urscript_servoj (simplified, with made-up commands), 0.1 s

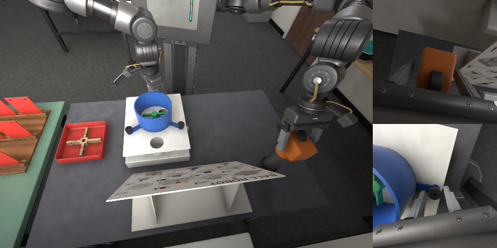R joints 105 2 -111 119 -65 4 73, 388 -35 128, 0 0 -100, -74 -67 0, 40. L joints 120 54 -125 95 -65 -4 -34, 606 478 228, 39 12 -91, 30 -95 0, 88. Torso joints 715. Base. Camera 906 170 667, -58 -5 -81, -16 99 5
right: servoj([1.8372, 0.0327, -1.9360, 2.0764, -1.1329, 0.0687, 1.2742])
right: rq_move(163)
left: servoj([2.0903, 0.9402, -2.1788, 1.6548, -1.1301, -0.0666, -0.5874])
left: rq_move(51)
set_torso([0.715])
set_base([0.000, 0.000, 0.0000])

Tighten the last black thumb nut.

right: servoj([1.8540, 0.0274, -1.9547, 2.0799, -1.1077, 0.0700, 0.7289])
set_base([0.000, 0.000, 0.0003])
